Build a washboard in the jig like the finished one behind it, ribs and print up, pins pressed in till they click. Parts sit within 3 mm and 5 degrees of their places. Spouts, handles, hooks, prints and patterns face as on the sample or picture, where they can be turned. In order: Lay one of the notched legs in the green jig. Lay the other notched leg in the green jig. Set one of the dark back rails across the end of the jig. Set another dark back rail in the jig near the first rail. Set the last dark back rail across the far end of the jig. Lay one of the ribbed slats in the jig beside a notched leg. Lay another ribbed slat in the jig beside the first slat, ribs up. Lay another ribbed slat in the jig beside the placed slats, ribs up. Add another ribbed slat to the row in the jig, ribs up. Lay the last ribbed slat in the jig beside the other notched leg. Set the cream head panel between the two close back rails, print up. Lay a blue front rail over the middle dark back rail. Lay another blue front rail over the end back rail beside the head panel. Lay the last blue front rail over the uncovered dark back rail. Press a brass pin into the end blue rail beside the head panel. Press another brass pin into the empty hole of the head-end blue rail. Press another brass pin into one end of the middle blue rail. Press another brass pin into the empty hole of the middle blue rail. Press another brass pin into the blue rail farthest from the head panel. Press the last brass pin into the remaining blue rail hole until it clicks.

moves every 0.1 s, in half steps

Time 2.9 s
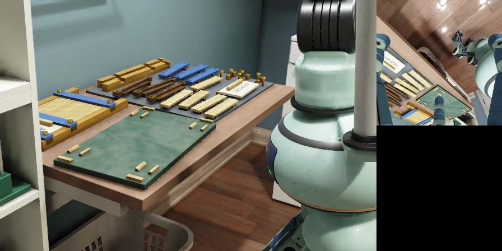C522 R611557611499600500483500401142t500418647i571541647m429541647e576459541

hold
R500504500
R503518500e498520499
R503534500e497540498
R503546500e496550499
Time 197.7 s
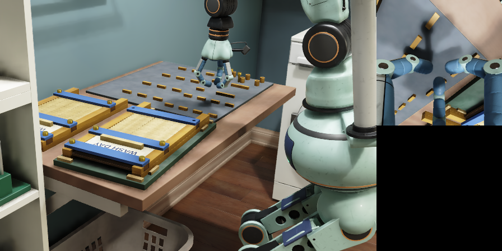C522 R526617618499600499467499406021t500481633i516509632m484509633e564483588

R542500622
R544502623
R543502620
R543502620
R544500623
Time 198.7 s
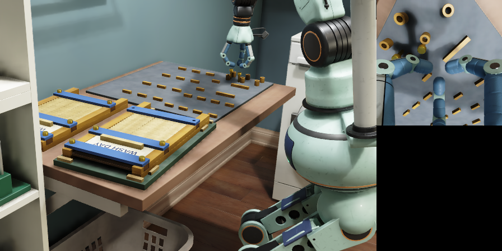C522 R550619684499600499467499406021t500481633i516509632m484509633e564496622

R520524558
R509522528
R503516509
hold
hold
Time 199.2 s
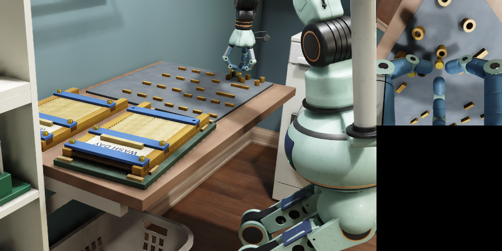C522 R552623689500600499467499406021t500481633i516509632m484509633e564500629

hold
R498508499
R500516500
R500518500
R500516500t500505500i496498500m505497500
R500512500
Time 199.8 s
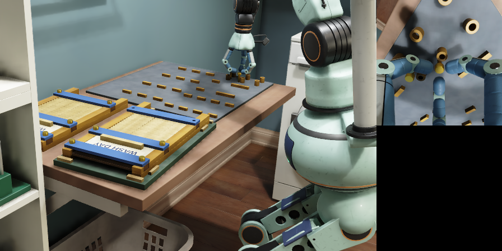C522 R552626689500600500467499406019t500482633i516509633m485509633e564502630

Rt500505500i496498500
Rt500504500i496498500m504498500
Rt500504500i496498500
Rt500501499i498499498m503498498
Rt500501497i496497496m505497495
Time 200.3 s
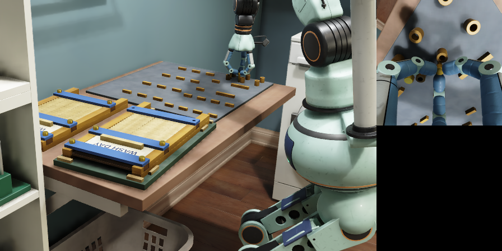C522 R552627689500600500467500406010t500488633i511507633m489506634e564502631

Rt500501497
Rt500504498i495497497m506497497
Rt500505498i494497497
Rt500506498
R500500500t500506497i493496496m507496496
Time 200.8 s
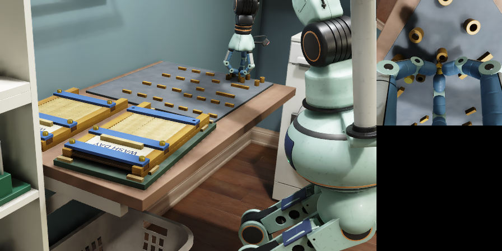C522 R552627689500600500467500406009t500487632i511506632m490506633e564502631

R500488500i492495495m507495495
R500472500
R500458497
R495450489
R485450458
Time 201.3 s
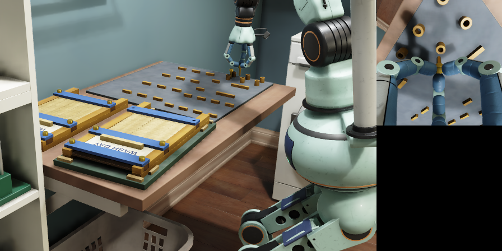C522 R551619688499600500467500406008t500487633i511507633m490505633e565498626

R475454424
R466468398
R460484382500500497500
R458494375
R457498373
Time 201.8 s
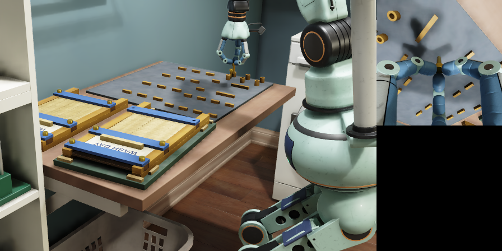C522 R542611661501600501467501406008t500487633i511507633m490505633e565487605

R457500373
R457500373t500506496i493494494m508497495
R458500375498500499500
R458500375
R456500374
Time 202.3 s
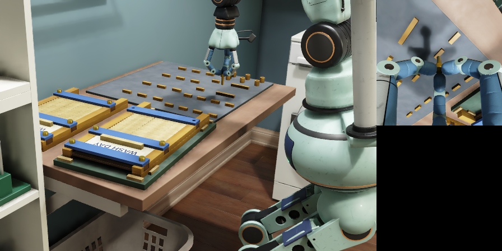C522 R531611626502600501467502406008t500487633i512506633m491506633e568482587

R458500375
R457502373
R455500371i492495494m506495495
R457500373498500499500
R457502373
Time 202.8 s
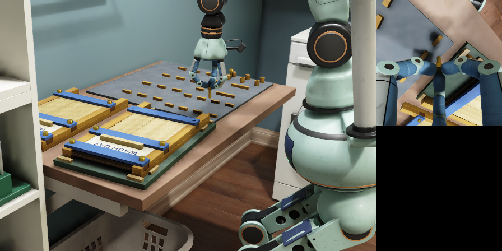C522 R520611593503600502467503406008t500487633i512505633m490505633e569480579

R458504375
R459504384
R468508402496500499500
R477514425
R484516460
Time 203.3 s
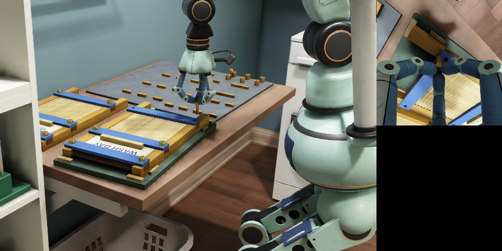C522 R511613565504600501467503406008t500487633i512505633m490505633e561483575

R491514484
hold
hold
hold
R500500500499500502500
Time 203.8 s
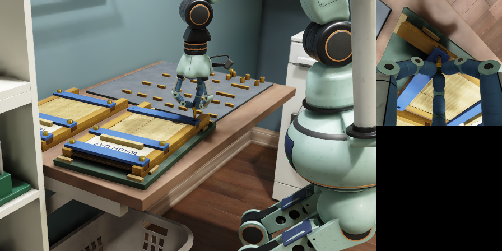C522 R510615563504600500467502406008t500487633i512505633m490505633e559484574

R500502500499500504500
R500502500498500506500
R500502500498500506500
R500502500498500506500
R500502500498500503500
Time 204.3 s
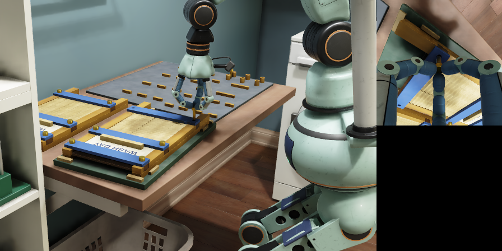C522 R509615563499600499467499406008t500487633i512505633m490505633e561483574

R500508500
R502516501499500502500i491496494m507496496
R502516501
R500512500
hold
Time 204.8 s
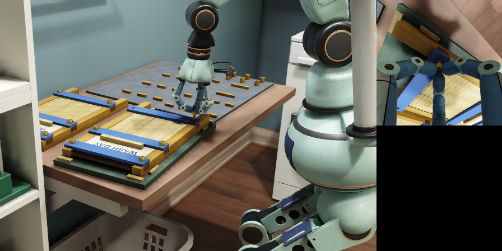C522 R509618563497600498467497406008t500487633i511506633m490505633e559484574

hold
R500514500t500507495i491495493m509495494
R501524498t500508494i489494491m510494492
R500530500i489493491m511494492
R500530500t500509494
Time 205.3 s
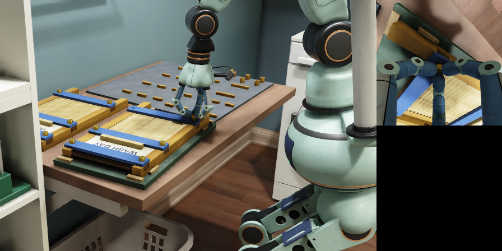C522 R509622563497600498467497406009t500487632i511507632m490505633e556486574

R500534500t500510494i487491490m514493490
R500530500t500512493i485490488m515492488
R501524498t500513492i483490487m517491486
R501516498i482489487m518490486
R501508498t500515491i480488485m520489484
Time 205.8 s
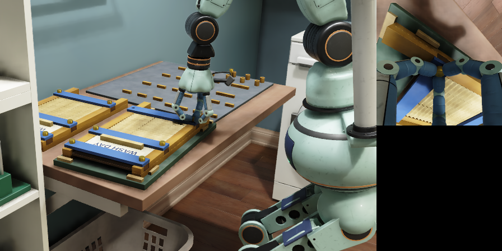C522 R509625563497600498467497406009t500487631i512507631m490505632e553487573

R501498498i480488484m520489483
R500490500t500515490
R500486500t500514490i481489484m519490484
R500488500t500513490i483489485m517491485
Rt500512491i484490487m515491487
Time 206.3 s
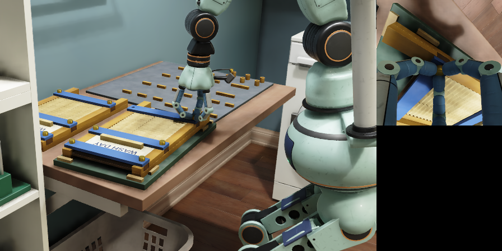C522 R509623563497600498467497406009t500488633i511507633m490505633e555486574

Rt500511492i485491488m514492488
Rt500510493i486491489m513493489
R500498500t500509493i487492490m513493490
R500510500m512493491
R500518500t500507495i490494493m509495493
R500504500t500502499i496498498m503498498
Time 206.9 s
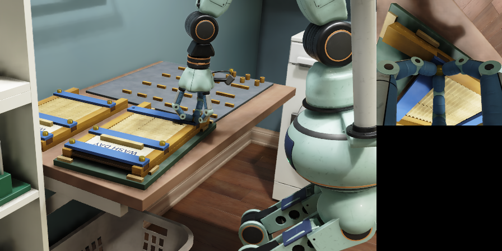C522 R509624563497600498467497406009t500487632i511507633m490505632e553487573

R500494500t500499501i501501501m499501501
R500492500t500497500i503502500m497502500
R500494500t500496500i503502500m497502500
R500488500t500497500m496502500
R503478507t500497500i503501500m496503500
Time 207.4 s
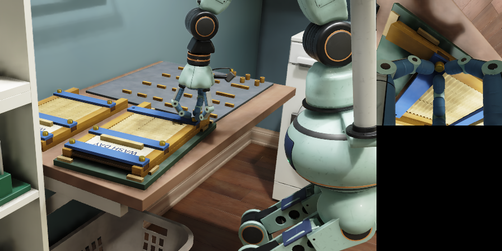C522 R509621563497600498467497406016t500483633i514509633m487507633e555486574

R509476533
R515480562
R523488594501500498500
R528494614
R532498625
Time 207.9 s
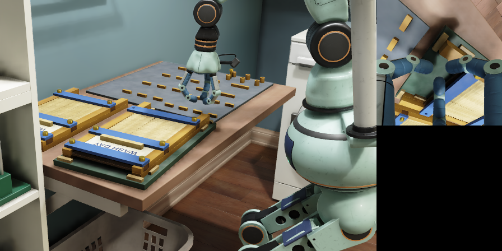C522 R515618585498600497467497406021t500482633i516509633m484509633e563483579

R534500626
R533500631504500498500
R533502628
R533502628
R535500629
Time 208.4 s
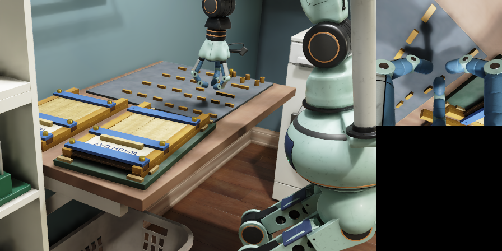C522 R524618620498600498467497406021t500482633i516509633m484509633e563483588

R533500631502500497500
R533502628
R533502631
R532502629
R531502627504500498500
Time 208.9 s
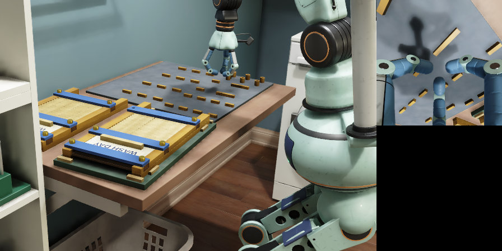C522 R533618654498600498467497406021t500482633i516509633m484509633e560489604

R533502628
R534502626
R534502626
R532506622
R528510614
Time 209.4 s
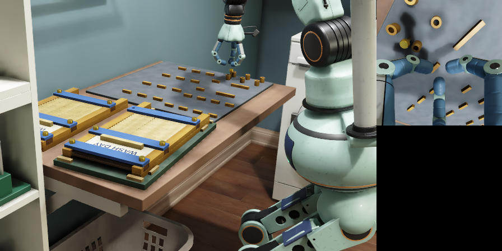C522 R542618688499600498467498406021t500482633i516509633m484509633e561498624

R522516591
R517524563
R508522535
R502516511
R500508500501500498500
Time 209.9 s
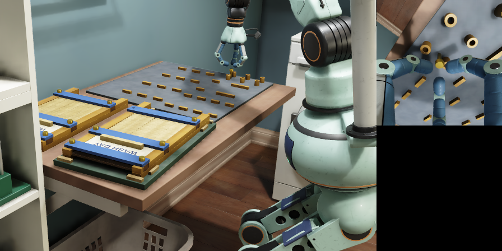C522 R545623700499600499467499406021t500482633i516509633m484509633e562507635

hold
hold
R500506500
R500514500
R500518500
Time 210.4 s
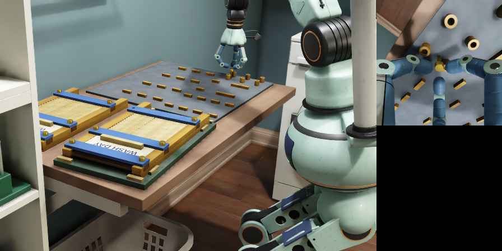C522 R545625700500600499467499406021t500482633i516509633m484509633e562508635

R500516500t500506500i495497500m504497500
R500510500
R500506500m505497500
Rt500504500i495497499m505497500
Rt500501499i497498498m503499498
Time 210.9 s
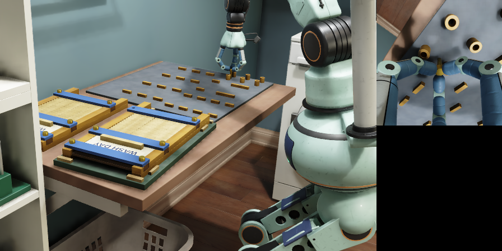C522 R545627700500600499467499406010t500488633i511507633m489506633e561509636

Rt500503497i495497496m504498496
Rm504498496
hold
hold
R500486500
R500472500
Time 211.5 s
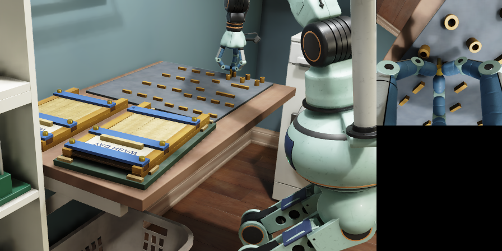C522 R545626700500600499467499406009t500488632i511506632m489506632e561508636

R498460499
R496454492
R480452469
R461454441
R443468417
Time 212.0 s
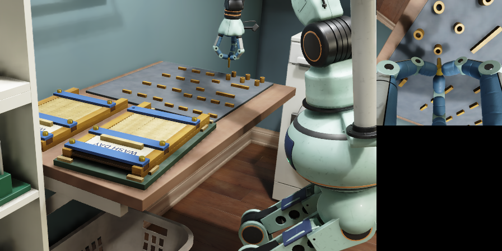C522 R541614693500600499467499406009t500488632i511506632m489506632e561501627

R432482402500500500500
R428492394
R429498395
R431500393t500504498i495497496m505497497
R429500395i494496496m506496496
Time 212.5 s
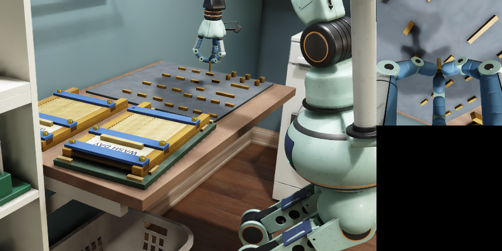C522 R522612665500600500467500406009t500488632i511506632m489506632e556493609

R429500395
R428500394t500504497
R429500395
R428500394
R429500395
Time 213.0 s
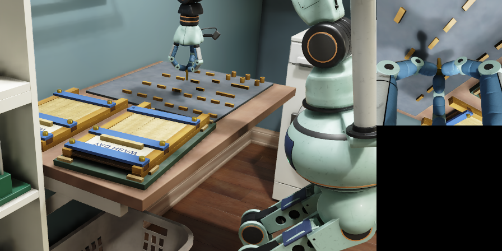C522 R502612636501600500467500406009t500488632i511506632m489506632e552491597

R429500395
R429500395
R429500395
R429500392
R428502394
